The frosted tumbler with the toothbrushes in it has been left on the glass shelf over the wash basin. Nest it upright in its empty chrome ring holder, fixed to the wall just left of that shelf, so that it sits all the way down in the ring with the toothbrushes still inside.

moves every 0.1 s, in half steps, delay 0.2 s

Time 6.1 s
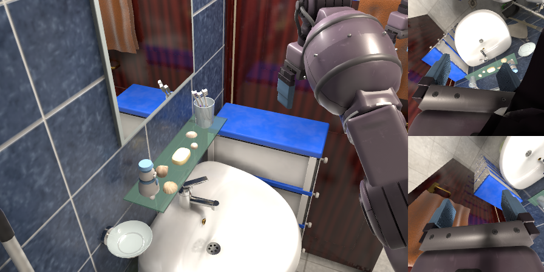C536 R625597467501600500407501463094e707574486 L550591403500600499407499464094e563587329

hold
L499506506502498502500e489506502
L498512516505498505500e472516504
L495526534510496508500e453530510
L493538550517492514500e448534513
L490550563523488517500e443540518
L492554572524488520500e449536519
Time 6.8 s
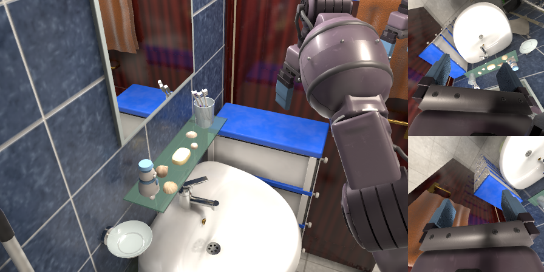C536 R625597467501600500407501463094e707574486 L549597411491599508409495459094e555592331

L492556574526486522500e466522517
L489556576526486522500
L490556574528488523500e482508515
L490558574528488523500e463520529
L490558574528486523500e459520536
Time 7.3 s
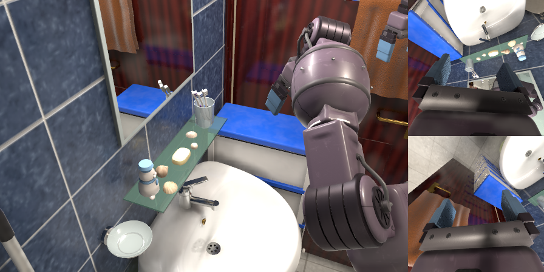C536 R626597467500600500407501463094e707574486 L546612430470591529416489447094e546598336

L489558576526486520500e469510540
L490556574526486522500
L490554574526488522500
L488548563524490520500e466516554
L487540548519492515500e458534552
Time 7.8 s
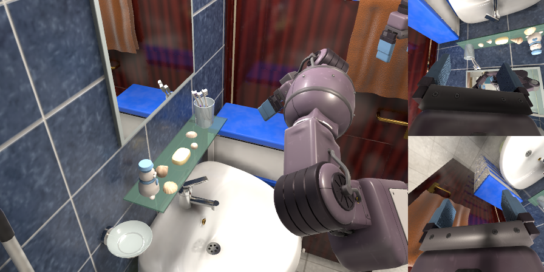C536 R626597467500600500407501463094e707574486 L544626450449574544425488435094e537601347

L487530538516492512500e470526545
L488528536514492511500e495494534
L487530540515490514500e518462529
L484534544517490516500e529446535
L479538549519490516500
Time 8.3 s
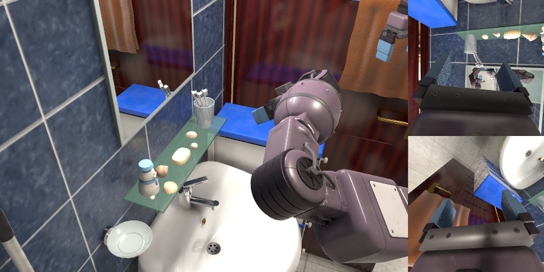C536 R625597467500600500407501463094e707574486 L540634460437561549432489427094e533601358

L471540555520490519500
L465542558522488519500
L458544560524488522500
L452546561526488522500
L444544559526488522500
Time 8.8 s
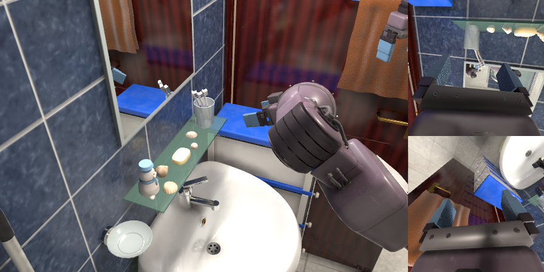C536 R625597467500600500407501463094e707574486 L532645475424539552442494419094e541589376

L438542558524488522500
L437538552517490516500e495528579
L441534544510494510500e477544550
L448524530e471546522
L461514518e472538504
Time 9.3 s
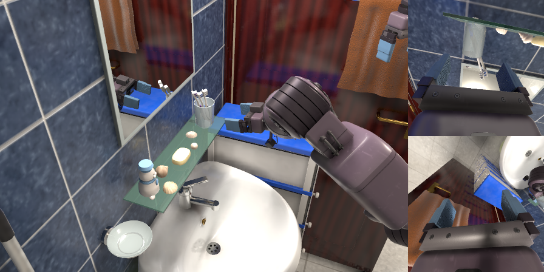C536 R625597468500600500407501463094e707574486 L517656489416520550449500414094e541594397

L479506510e482524498
hold
hold
hold
L495500505
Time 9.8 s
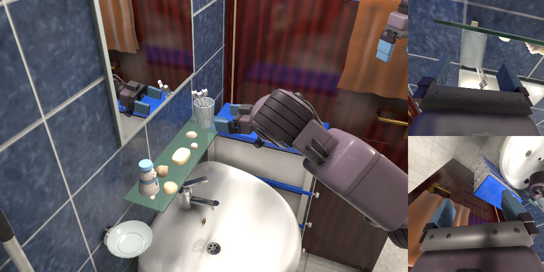C536 R625597467500600500407501463094e707574486 L514657491416520550449500414094e537599398

L485504511e491516504
L473508521502500500500e486524507
L461510526e482532508
L454508533e482534515
L448508533500500502500e485538513
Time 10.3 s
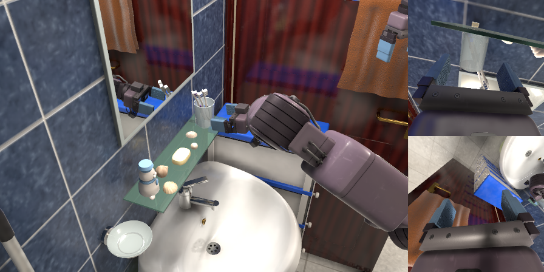C536 R625597467501600500407501463094e707574486 L508658496416519550449500414094e535603400

L450506530e491528514
L459506526500500500483
L471498518
L481500510
hold
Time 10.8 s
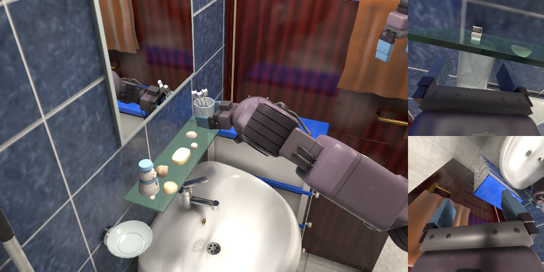C536 R626597467500600500407500463094e707575486 L497659503416519550449500414094e533609403

hold
L500500500
L500496498500500500481
hold
hold
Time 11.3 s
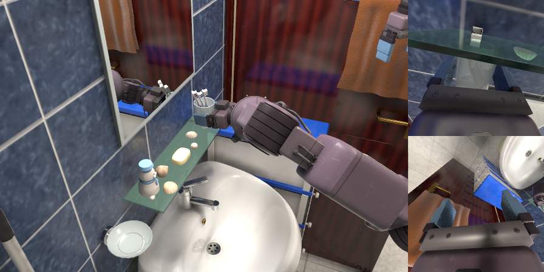C536 R625597467500600500407501463094e707575486 L496660503416519550449500414066e533609404

hold
L502496500
L504488499500500500490
L504478499
L505472497
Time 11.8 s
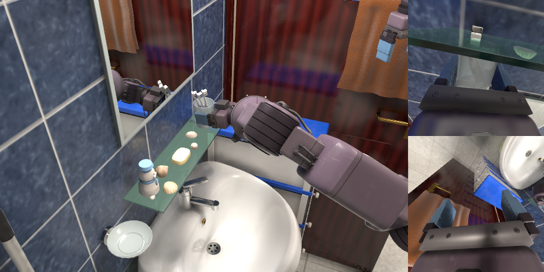C536 R625597467501600500407501463094e707575486 L497659503416519550449500414065e533609404

L505478497
L502490498
hold
hold
hold
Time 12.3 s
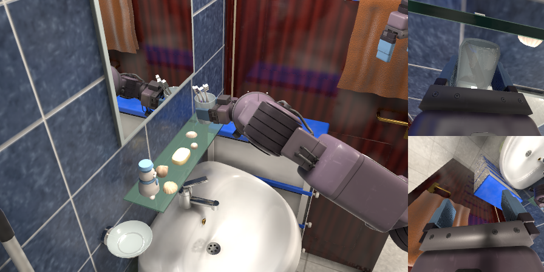C536 R625597467501600500407501463094e707575486 L497655503416519550449500414065e533607402

L508498492
L518498483
L531496470
L540494458
L546494439
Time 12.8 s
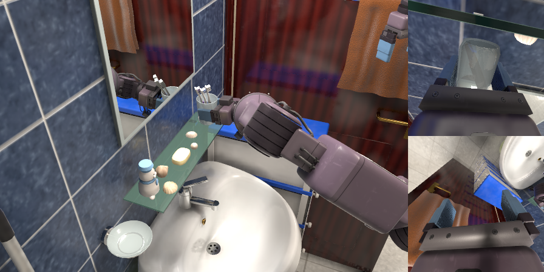C536 R625597467501600500407501463094e707575486 L501655499416519550449500414065e532607399

L544496420502498500500
L535498405502496500500
L521498398500494500500
L503500394500492500500
L489500393500492500500
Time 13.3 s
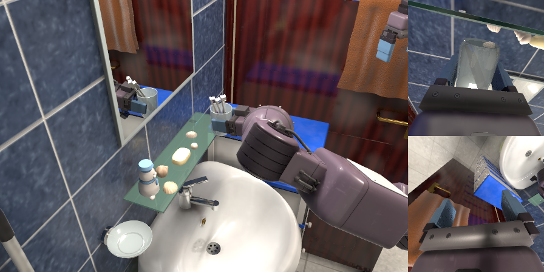C536 R625597467500600500407501463094e707575486 L511653476414518548451500413065e526611379

L477502392500492500500e478588378
L468502395500492500500e488600377
L461502397500492500500e502606380
L457504398500490500500
L455504400500490500500
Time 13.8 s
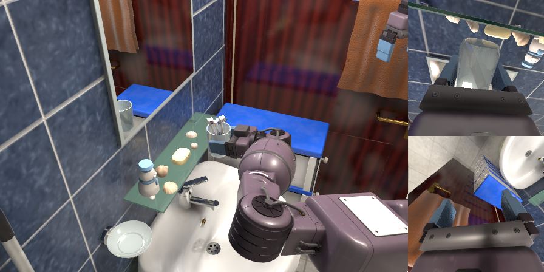C536 R625597467500600500407501463094e707574486 L503654448411519542457500410065e522633348

L457502400500492500500
L457502396500492500500
L457502398500492502500e555558410
L456504402500492502500e559544417
L456502402500492500500e562538424
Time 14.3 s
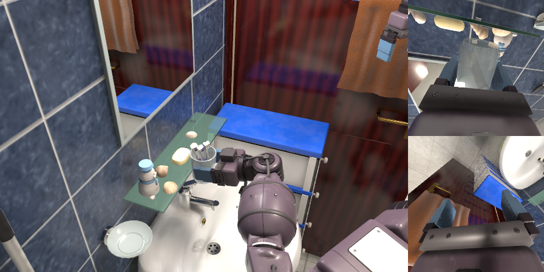C536 R625597467500600500407501463094e707574486 L493654425409519536463501407065e533656322

L457502400500492500500e562534432
L457502400500492500500e563528436
L449504405500492500500e557520447
L441510413500494500500e550514458
L428514427500494500500e532506474
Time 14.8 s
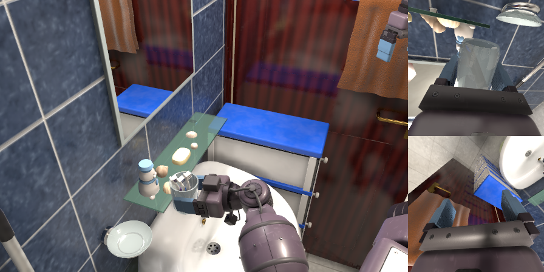C536 R626597467500600500407501463094e707574486 L481655400407519530469500405065e549664304

L419516439e515506489
L412518462e492504507
L413524487500498500500e475502521
L425524508e464500531
L441518516e466502531
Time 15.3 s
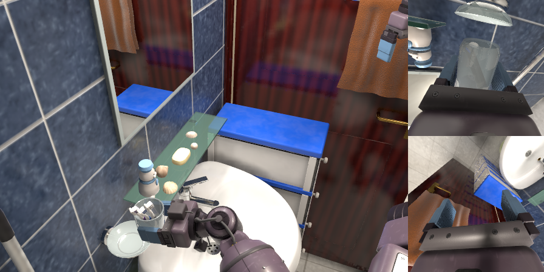C536 R625597467500600500407501463094e707574486 L459660387406519527472501404065e551665303

L460510516e474500525
L473508512e482502518
L485504511e490500510
Le495500505
hold
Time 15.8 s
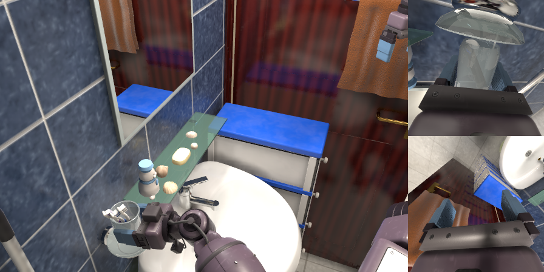C536 R625597467500600500407501463094e707575486 L449663390406519527473501404065e545665308

hold
L500506502
L499512504
L500520502
L502524502
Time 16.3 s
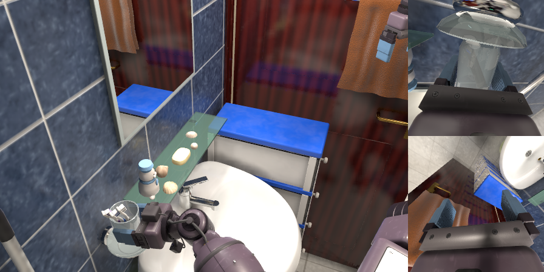C536 R625598467501600500407501463094e707574486 L449664391406519527473501404065e544666309

L502524502
L500520502498502502500
L500518500e500502502
L500514500500500500500
hold
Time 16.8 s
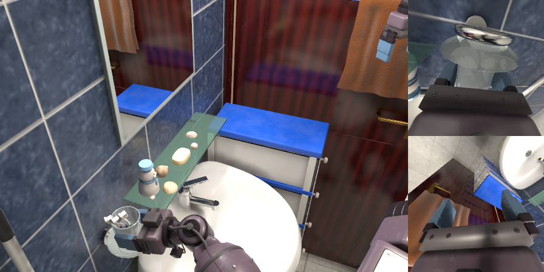C536 R625597467500600500407501463094e707574486 L449670391406518527472500404065e545670309

hold
hold
hold
L500508500500500498515
hold
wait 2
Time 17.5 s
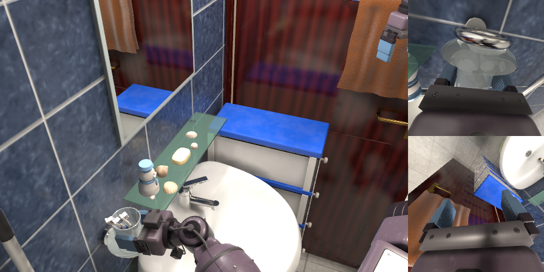C536 R625597467500600500407501463094e707575486 L449671391406519527472500404074e545670309

L500500500500500500500
hold
L502500498500500500514
L509498498
L522492495
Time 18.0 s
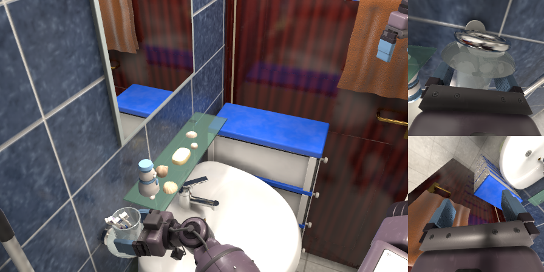C536 R625597467500600500407501463094e707574486 L449671391406519527472500404094e545670309

L542484487
L561480483
L576474480e544490459
L585468478
L581466477
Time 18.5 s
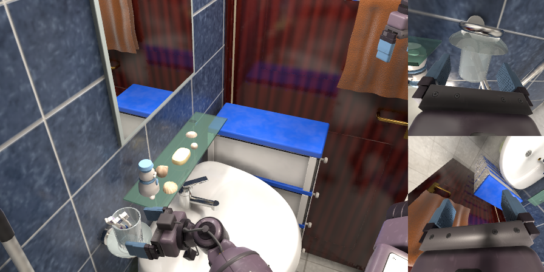C536 R625597467501600500407501463094e707574486 L463666387406519527472500404094e552669302

L568470480
L548478488
L530486492
L515494497
hold
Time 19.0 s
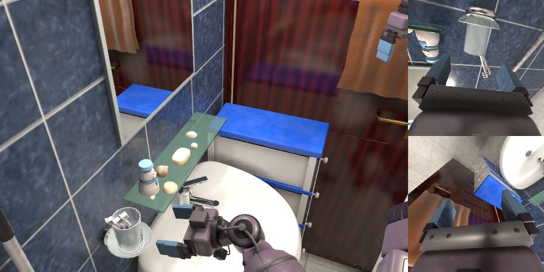C536 R625597467501600500407501463094e707575486 L477660383406519527472500404094e562667295

L500500500
hold
hold
hold
hold
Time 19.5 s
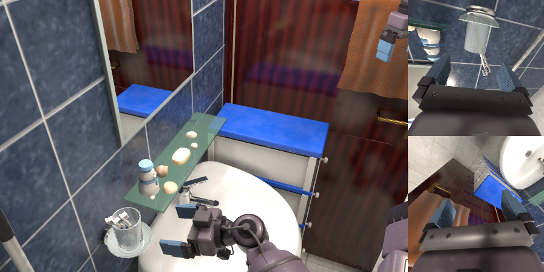C536 R625597467500600500407501463094e707574486 L478660383406519527472500404094e562667295

hold
hold
hold
hold
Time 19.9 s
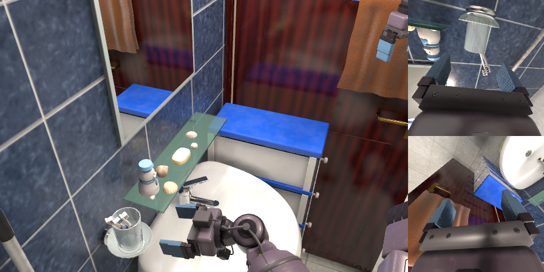C536 R625597467500600500407501463094e707574486 L478660383406519527472500404094e562667295

hold
hold
hold
hold
hold
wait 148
done
